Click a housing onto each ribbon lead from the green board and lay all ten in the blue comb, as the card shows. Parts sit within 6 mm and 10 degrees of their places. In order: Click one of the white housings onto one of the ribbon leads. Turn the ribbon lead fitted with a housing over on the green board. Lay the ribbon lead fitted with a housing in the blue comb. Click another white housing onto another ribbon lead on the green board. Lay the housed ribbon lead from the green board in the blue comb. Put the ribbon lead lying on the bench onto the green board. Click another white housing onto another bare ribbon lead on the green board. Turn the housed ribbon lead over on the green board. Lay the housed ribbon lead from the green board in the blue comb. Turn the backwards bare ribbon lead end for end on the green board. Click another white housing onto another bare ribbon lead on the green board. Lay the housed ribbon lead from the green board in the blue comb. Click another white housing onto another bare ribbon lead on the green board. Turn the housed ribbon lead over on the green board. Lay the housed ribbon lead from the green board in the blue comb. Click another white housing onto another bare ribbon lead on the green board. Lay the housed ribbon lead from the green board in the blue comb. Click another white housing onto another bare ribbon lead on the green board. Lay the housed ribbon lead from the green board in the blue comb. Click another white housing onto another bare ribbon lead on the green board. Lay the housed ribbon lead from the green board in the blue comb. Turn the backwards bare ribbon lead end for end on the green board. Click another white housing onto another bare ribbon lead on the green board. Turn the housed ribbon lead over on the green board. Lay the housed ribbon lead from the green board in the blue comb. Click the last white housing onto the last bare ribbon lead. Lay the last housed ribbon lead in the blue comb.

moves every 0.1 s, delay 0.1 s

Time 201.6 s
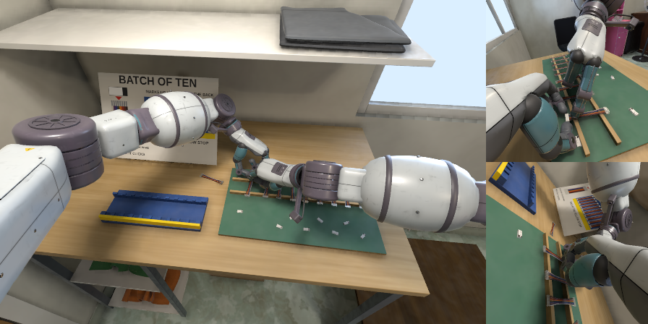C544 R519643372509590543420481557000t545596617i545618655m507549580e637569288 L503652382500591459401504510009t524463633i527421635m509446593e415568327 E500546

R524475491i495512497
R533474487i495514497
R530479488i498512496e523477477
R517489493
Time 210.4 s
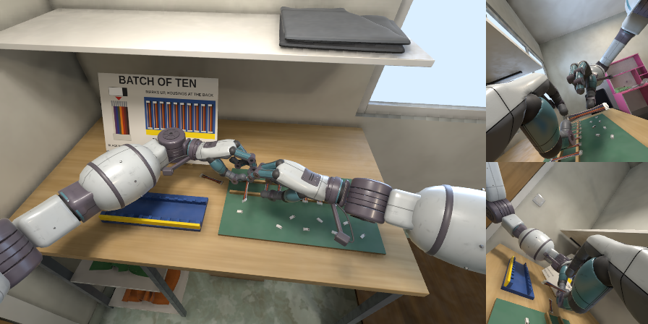C544 R507617347435566537438425525023t522528654i522588655m509555593e651576261 L500627361573561470435576498002t524458633i527426635m509445579e380603292 E500546

hold
hold
R499499501
hold
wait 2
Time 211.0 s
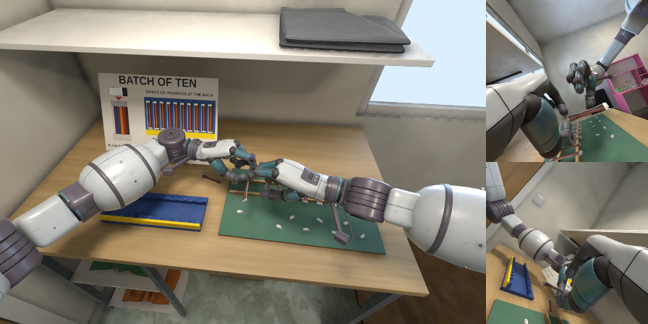C544 R507616347435566537438425525023t522528654i522588655m509555593e651576262 L500627361573561470435576498002t524458633i527426635m509445579e381603292 E500546

R497507503500498503500t500505499i500498500
R493514506501496506500t500507499i500496500
R489516508501496506500t500506500
R488513508i501496500
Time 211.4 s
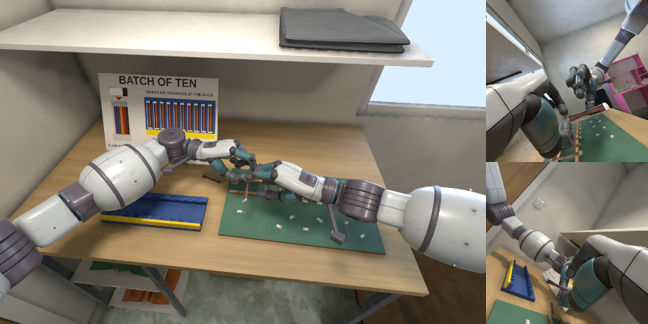C544 R504620349429562535442422522016t522533653i523585655m509555593e648580265 L500627361573561470435576498002t524458633i527426635m509445579e380603292 E500546

R490508505t500503500i501496500
R494506502t500504500i501496500
Rt500504500i500496500
Rt500504500i500496500
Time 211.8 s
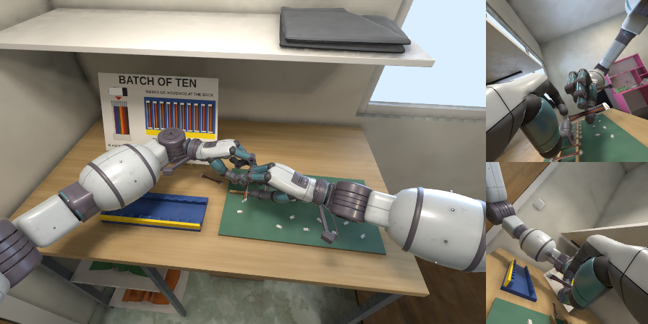C544 R501623351429561534442421522010t522537653i524580655m509555593e645583267 L500627361573561470435576498002t524458633i527426635m509445579e381603292 E500546

Rt499504500i500496500 L500500500
Rt499504500i500496500
Rt499504500i500496500
Rt500504500i500496500
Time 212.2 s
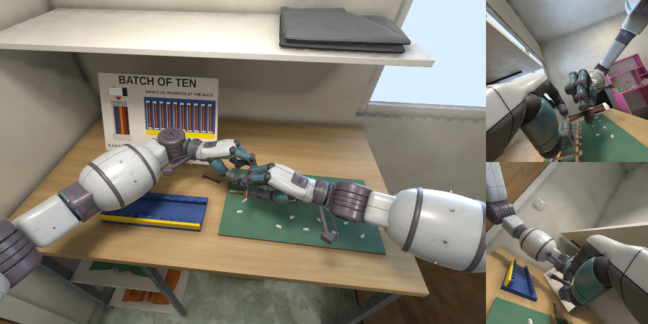C544 R501623351429561534442421522002t521542653i524575655m509555593e645583267 L500627361573561470435576498002t524458633i527426635m509445579e380603292 E500546

Rt500505500i500495500
Rt500505500i500495500
Rt500505500i500495500
Rt500505500i501495500 Lt502494498m500499500
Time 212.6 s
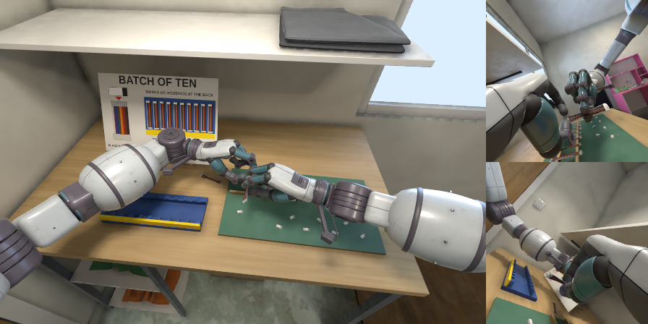C544 R501623350429561534442421522000t521548653i524570655m509555593e645583267 L500627361573561470435576498002t524458633i527426635m509445579e380603292 E500546

Rt500501500
Rt501505498i501494498m500499499
Rt501511496i501490496m500499496 Lt501496498i500504499
Rt501514495i502487495 Lt500499499i500501499
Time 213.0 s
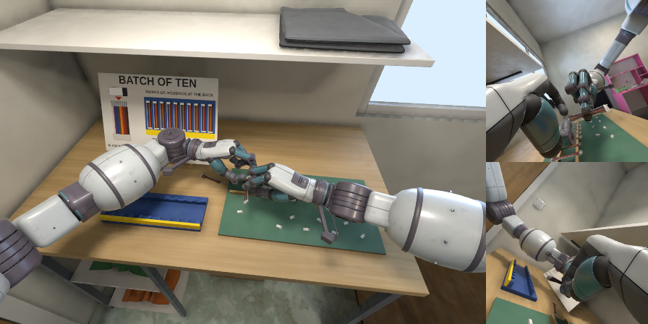C544 R501623350429561534442421522000t521550653i525567655m509554591e645583266 L500627361573561470435576498003t525458633i527426635m509444579e380603292 E500546

Ri502488495m500500496 Lt500501500i500499500
Rt502513495i502488495m500500496
Rm500500496 Lt500502500i500499500
Rm500500496 Lt500504500i500496500m500501505
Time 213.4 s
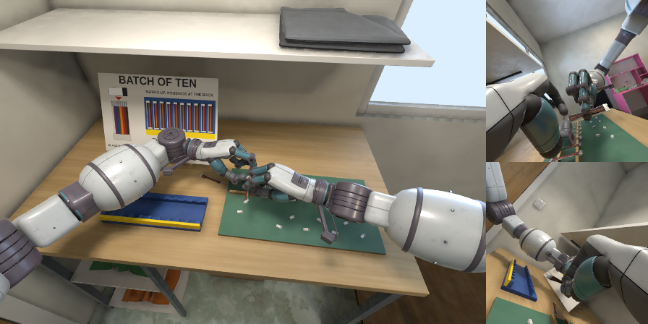C544 R501623351429562534442421522000t521551652i525566654m509554586e645583267 L500627361573561470435576498004t525459633i527425635m509444579e380603292 E500546

Lt499504500i499496500m500502509
Rt502512496m500500496 Lm500502509
Lm500500507
Rm500500497 Li500499500m500500505
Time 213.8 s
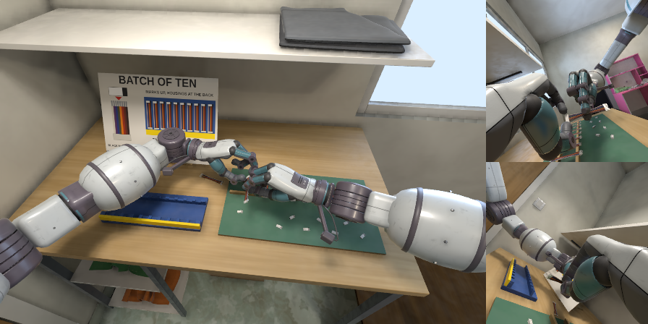C544 R501623351429561534442421522000t521551652i525566654m509554581e645583267 L500627361573561470435576498009t524463633i526421635m509446589e380603292 E500546

Rm500501498 Lm500500504
hold
L499499501
L493496503e500502499
